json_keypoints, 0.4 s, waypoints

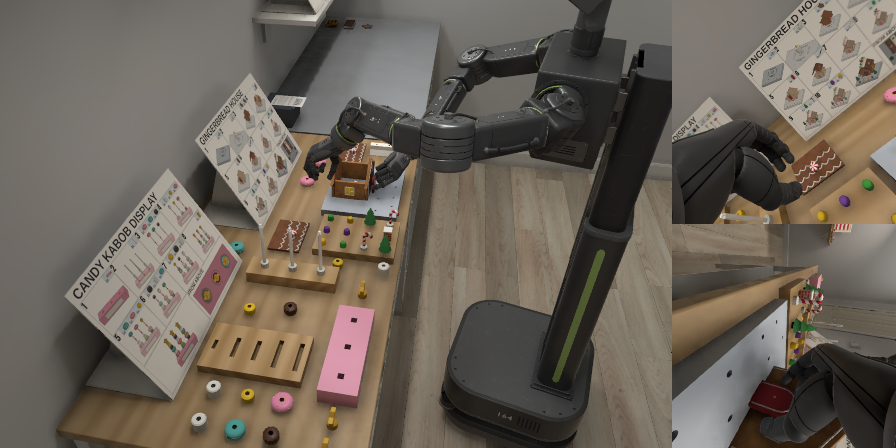R 509 83 53, 76 17 -62, -22 98 1, 28, tips 12 11 104, 13 67 105, 5 37 60, -9 34 53, -19 33 47. L 562 317 200, 0 0 -100, -97 -26 0, 20, tips 13 -23 104, 20 -56 105, 5 -56 105, -8 -34 56, -18 -33 50. Base. Camera 37 1373 969, 33 -71 -62, -91 -41 -1
{"right": {"points": [417.2, 62.2, 127.7, 514.0, 59.6, 52.9, 503.6, 106.7, 53.3], "thumb": [12.1, 11.3, 104.4], "index": [12.8, 67.0, 105.4], "middle": [5.1, 37.2, 60.1], "ring": [-8.6, 34.1, 53.2], "little": [-18.6, 33.2, 46.8]}, "left": {"points": [562.0, 316.9, 320.3, 543.1, 311.4, 200.3, 581.8, 321.6, 200.4], "thumb": [12.8, -23.2, 104.2], "index": [20.1, -56.0, 105.1], "middle": [4.9, -55.7, 105.3], "ring": [-8.2, -33.6, 55.7], "little": [-17.8, -33.0, 50.0]}, "base": [0.0, 0.0, 0.000]}

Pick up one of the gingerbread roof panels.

{"right": {"points": [401.9, 43.6, 172.0, 488.2, 29.6, 86.2, 485.9, 78.1, 89.8], "thumb": [12.2, 11.0, 104.4], "index": [12.8, 67.1, 105.4], "middle": [5.1, 36.6, 62.5], "ring": [-8.5, 34.0, 54.5], "little": [-17.4, 33.0, 48.9]}, "left": {"points": [627.6, 344.9, 218.2, 602.3, 338.3, 98.3, 652.3, 350.3, 98.2], "thumb": [12.8, -17.7, 104.1], "index": [20.1, -61.6, 105.1], "middle": [4.9, -61.1, 105.3], "ring": [-8.2, -33.6, 55.8], "little": [-17.3, -33.0, 50.6]}, "base": [0.0, 0.2, 0.000]}
